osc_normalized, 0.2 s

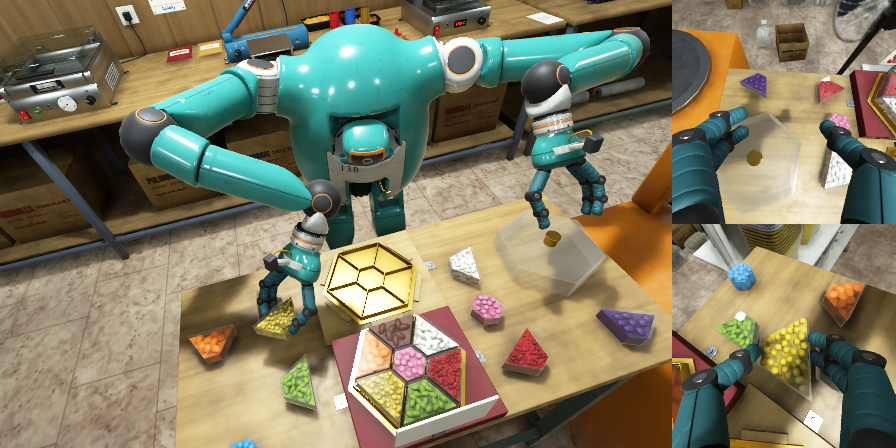R 520 -220 94, 50 -44 -75, -71 -70 -7, 50, tips 0 -34 145, 12 34 147, -12 33 147. L 445 321 199, 64 12 -76, 18 -98 0, 79, tips 0 49 145, 12 -48 146, -12 -48 146. Camera 858 -94 683, -69 0 -72, 9 99 -9

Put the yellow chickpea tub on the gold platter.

[-0.119, 0.186, -0.001, 0.010, -0.002, 0.487, 0.44, 0.000, 0.000, 0.000, 0.000, 0.000, 0.000, 0.000, 0.000, 0.000, 0.000, 0.000, 0.000, 0.000, 0.000, 0.000, -0.27, 0.000, 0.000, 0.000, 0.000, 0.000, 0.000, 0.000, 0.000, 0.000]
